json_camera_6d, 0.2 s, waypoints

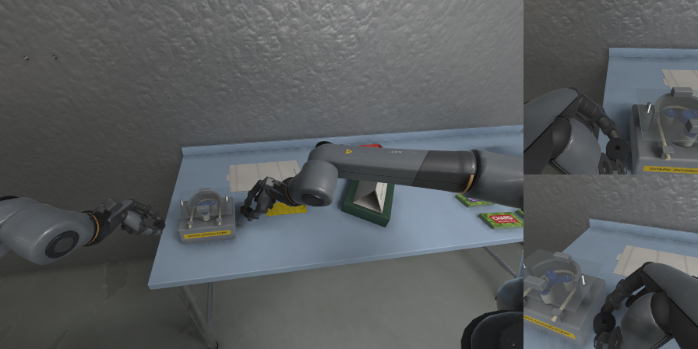R -29 99 571, -54 74 40, -16 -56 81, 10, tips 18 28 123, 25 65 125, 6 44 65, -13 41 57. L -268 128 537, 53 51 68, 46 50 -74, 10, tips 16 -27 123, 25 -64 124, 6 -44 65, -13 -41 58. Base. Head -14 39. Camera 1404, 0 -78 -63
{"right": {"position": [-0.029, 0.099, 0.571], "rotation": [-0.824, -0.376, -0.425, -0.163, -0.561, 0.812], "gripper": 0.010, "thumb": [0.018, 0.028, 0.123], "index": [0.025, 0.065, 0.125], "middle": [0.006, 0.044, 0.065], "ring": [-0.013, 0.041, 0.057]}, "left": {"position": [-0.268, 0.128, 0.537], "rotation": [0.713, -0.701, -0.025, 0.462, 0.496, -0.735], "gripper": 0.010, "thumb": [0.016, -0.027, 0.123], "index": [0.025, -0.064, 0.124], "middle": [0.006, -0.044, 0.065], "ring": [-0.013, -0.041, 0.058]}, "base": [0.000, 0.000, 0.000], "head": [-0.248, 0.682]}

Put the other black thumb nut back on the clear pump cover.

{"right": {"position": [-0.046, 0.059, 0.556], "rotation": [-0.828, -0.372, -0.420, -0.161, -0.560, 0.813], "gripper": 0.000, "thumb": [0.019, 0.038, 0.121], "index": [0.024, 0.053, 0.122], "middle": [0.006, 0.045, 0.063], "ring": [-0.013, 0.043, 0.056]}, "left": {"position": [-0.257, 0.085, 0.529], "rotation": [0.709, -0.705, -0.034, 0.456, 0.495, -0.740], "gripper": 0.000, "thumb": [0.018, -0.033, 0.122], "index": [0.024, -0.058, 0.122], "middle": [0.006, -0.044, 0.065], "ring": [-0.013, -0.041, 0.057]}, "base": [0.000, 0.000, 0.000], "head": [-0.234, 0.681]}
